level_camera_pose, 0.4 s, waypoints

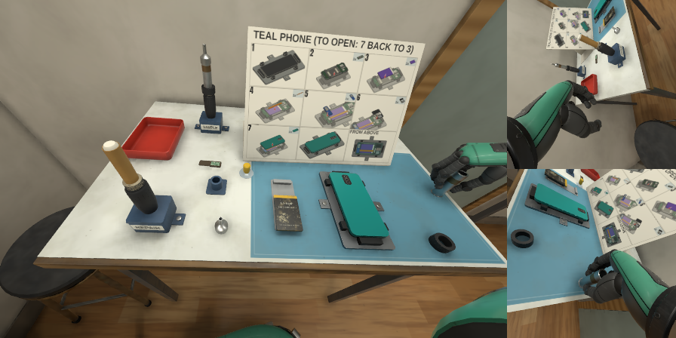R 501 310 270, -1 100 -1, -86 0 51, 16, tips 15 33 124, 24 63 125, 6 63 125, -10 40 64, -21 39 58. L -387 178 143, -20 91 37, -87 1 -49, 32, tips 15 -23 124, 24 -70 125, 6 -71 125, -10 -40 66, -21 -39 59. Base. Head -16 30. Camera 1144, 6 73 68, 100 -8 0
R625577318499600499414500551016t500500500i500500500m500500500r500500500l500500500 L403544286480591537413501451032t500500500i500500500m500500500r500500500l500500500 B500500500 E500500

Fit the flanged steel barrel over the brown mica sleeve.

R620564317502600505410500544001t501507498i499495498m500496499r500500496l501501497 L403544286480591537413501451033i500499500r500499499
